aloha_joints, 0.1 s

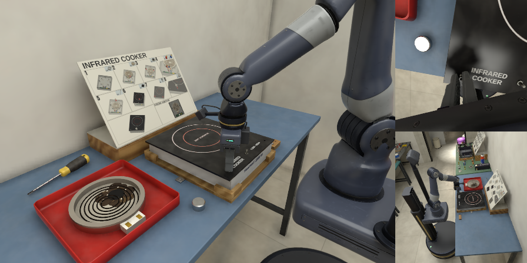R joints -41 21 106 0 53 -168, 326 236 84, 0 0 -100, 48 -87 0, 8. Torso joints 461. Base. Camera 41 719 466, 57 -69 -45, -77 -63 0
[-0.724, 0.374, 1.842, 0.005, 0.928, -2.926, 0.07, 0.461, 0.000, 0.000, 0.000]

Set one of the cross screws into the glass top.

[-0.723, 0.386, 1.848, 0.004, 0.910, -2.927, 0.00, 0.461, 0.000, 0.000, 0.000]
